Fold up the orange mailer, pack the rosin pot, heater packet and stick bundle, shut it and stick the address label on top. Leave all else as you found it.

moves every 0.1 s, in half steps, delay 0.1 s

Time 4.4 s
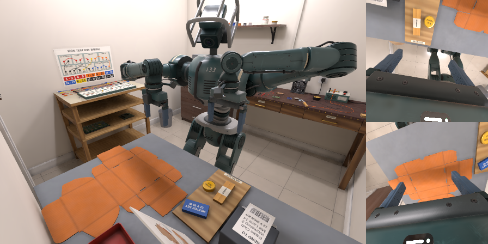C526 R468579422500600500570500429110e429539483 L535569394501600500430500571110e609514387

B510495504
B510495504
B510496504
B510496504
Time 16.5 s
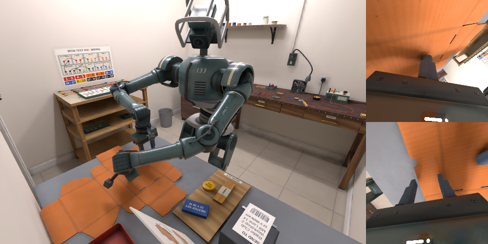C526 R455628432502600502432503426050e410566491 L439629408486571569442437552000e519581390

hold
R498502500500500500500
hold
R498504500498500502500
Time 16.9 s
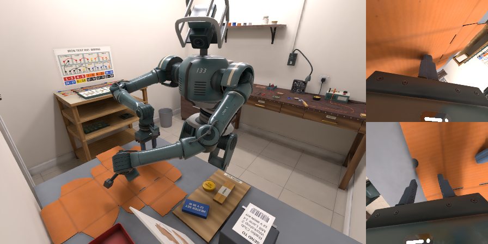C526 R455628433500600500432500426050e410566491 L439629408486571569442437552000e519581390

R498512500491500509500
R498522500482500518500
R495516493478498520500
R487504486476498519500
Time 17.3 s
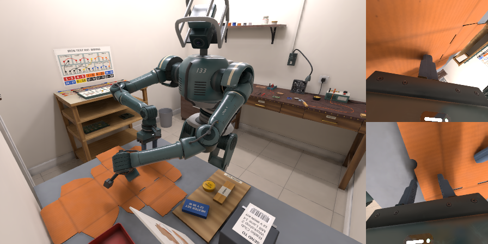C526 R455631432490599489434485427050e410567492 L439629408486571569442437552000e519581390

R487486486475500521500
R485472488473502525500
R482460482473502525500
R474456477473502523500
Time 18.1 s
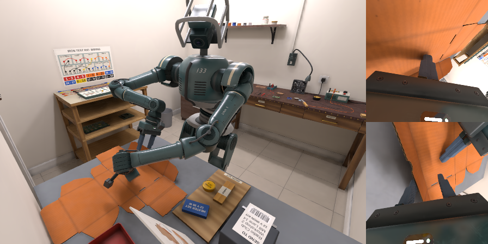C526 R448618424467587463442451435050e408562492 L439629408485571569442437552000e519581390

R453492450493502507500
R453506452493502507500
R457520455491500507500
R464530462491500509500 L506514503
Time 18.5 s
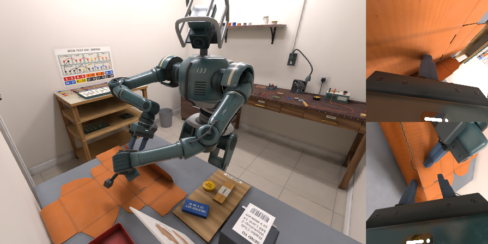C526 R439618415463584459444445438050e409561491 L439629408485571569442437552000e519581390

R477534475493500507500 L504496486
R489532489e504510496 L502476464496502496540
R494528497 L510468431483496494540
L518470412467492492540
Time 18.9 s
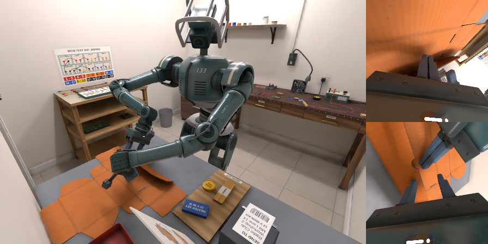C526 R437621412461581456446441440049e409562490 L440625401487574565441441555010e518577388

L534482397455490489540
L538490398451488488540
L542494398449488490540
L542494402449488490535
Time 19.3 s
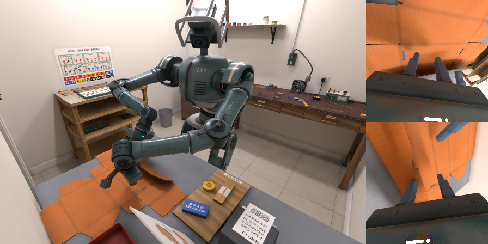C526 R437621412460581456446441440049e409563490 L448622380489593535432467565046e527570379

L539504408453488489500
L531516421461490489500
L520534452475496493500
L506548483
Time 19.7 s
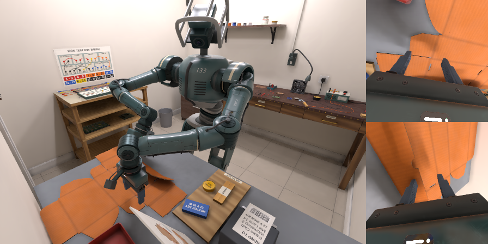C526 R437621412460581456446441440049e409563490 L455625365494600507426491566072e532566376

L500548498498500500500
L498534498
L498518500
hold
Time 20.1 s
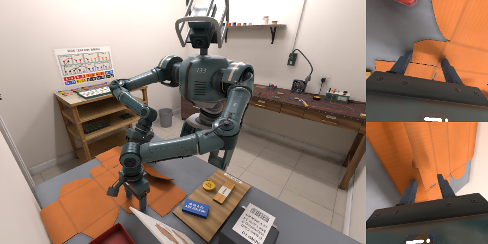C526 R436621412460580456446440440049e409563490 L455631364494600505426492566072e531569377

hold
L500512500
hold
hold
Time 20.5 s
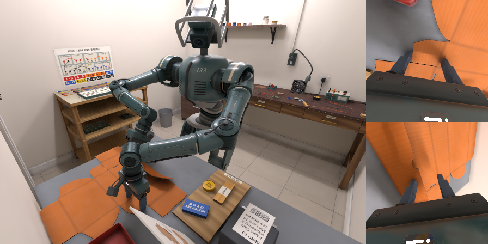C526 R436621412460580456446440440049e409563490 L455631364494600505426493566072e531569377

hold
hold
hold
hold
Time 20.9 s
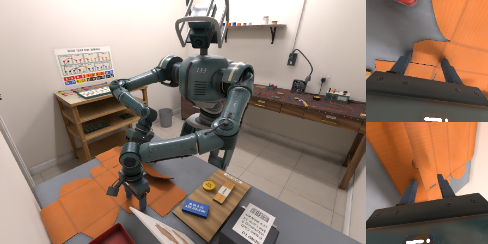C526 R436621412460580456446440440049e409563490 L455631364494600505426493566072e531569377

hold
L497506494
L493502491502500500500
L486502496
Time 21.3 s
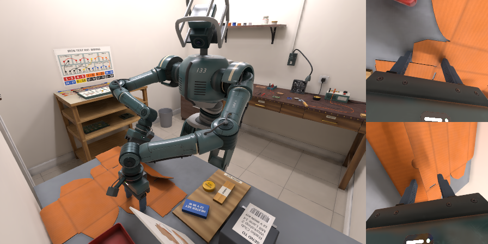C526 R436622412460580456446440440049e409563490 L454631364495600505425493566072e530568377

L481502508498500498500
L485498510491500491500
L487492509486500484500
L489488509484500482500
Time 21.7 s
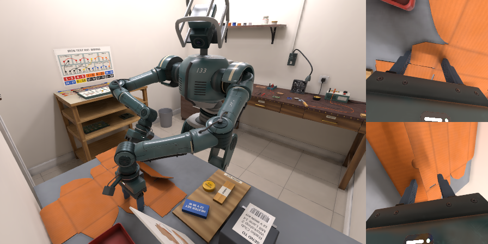C526 R436622412460580456446441440049e409563490 L453630364502600498425503566073e525567379

L491490509482500480500
L491490511482502480500
L488488513482502480500
L484484514484500480500
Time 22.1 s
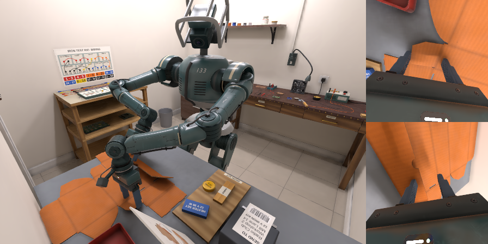C526 R436622412460580456446441440049e409563490 L452628364517597484427524565073e516564384

L484484516488500482500
L491490511500500498500
L500498504514500516500
L506502497523500525500
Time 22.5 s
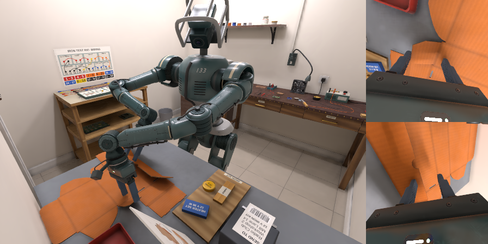C526 R436622412460580456446441440049e409563490 L451625366520596482428527564072e514562385

L509500491523498525500
L509498489521498525500
L509498489520500522500
L507498493513500514500
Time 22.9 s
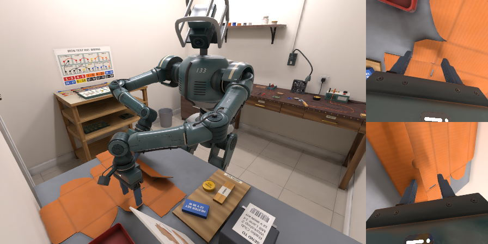C526 R436622412460580456446441440049e409563490 L453625364503600497425504566072e526564378

hold
L498502500502500500500
hold
hold
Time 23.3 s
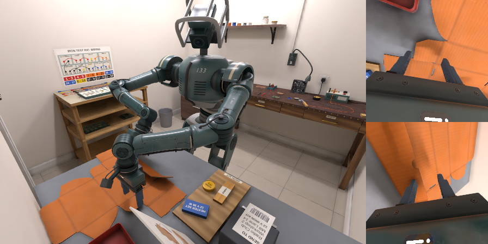C526 R436622412460580456446441440049e409563490 L453625364500600500425500566072e527564377

hold
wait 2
L498504498
hold
hold
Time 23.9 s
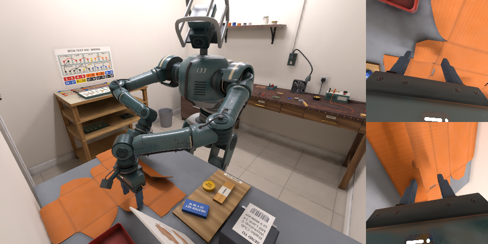C526 R436622412460580456446441440049e409563490 L453625364501600500425500566072e527564377

hold
L503512492511502511497
L507524489521502525500
L505524491527500529497
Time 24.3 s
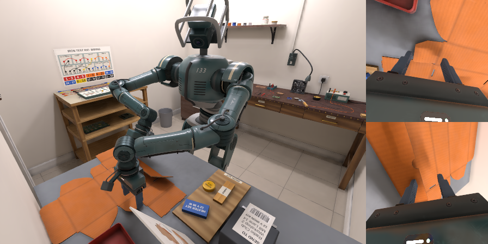C526 R436622412460580456446440440049e409563490 L454627362492599507426489567069e531567376

L494510501525500529500
L485486508523500525497
L485468508520500520500
L483468508513502510497
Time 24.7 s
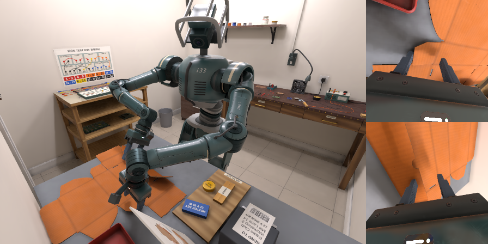C526 R436622412460580456446441440049e409563490 L452625363475594524430465563064e538570375

L481476508506504497500
L479484510500504486497
L479488510493504477500
L479494510486502468497
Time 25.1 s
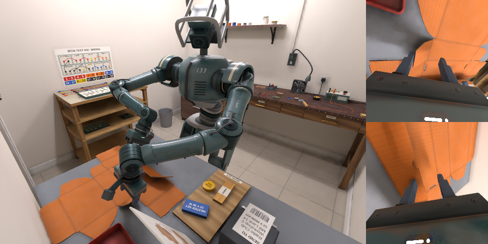C526 R436622412460580456446440440049e409563490 L449621365483595525429470564058e529566377

L479496508482502466500
L483500504482502466497
L488500501482502468500
L494500499486500478497
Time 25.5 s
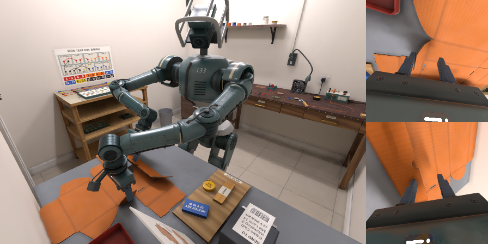C526 R436622412460580456446440440049e409563490 L446620366506599513426496567052e512560386

hold
L500502498498500500497
L498500500
L498502500500500500497
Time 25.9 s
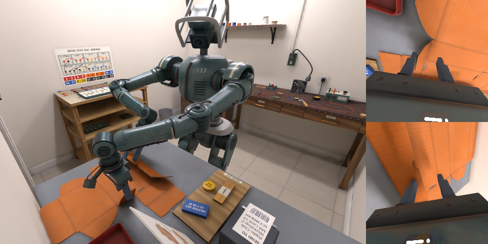C526 R436622412460580456446440440049e409563490 L445620366509599510426500567047e510560388

hold
L498502500500500500497
hold
L498502500500500500497
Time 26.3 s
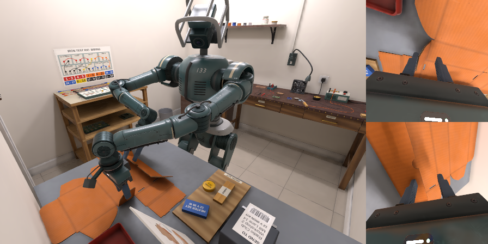C526 R436622412460580456446440440049e409563490 L445620366510599510426500567041e510560388

L500502498
L500502498502500500497
hold
L498500500500500500497
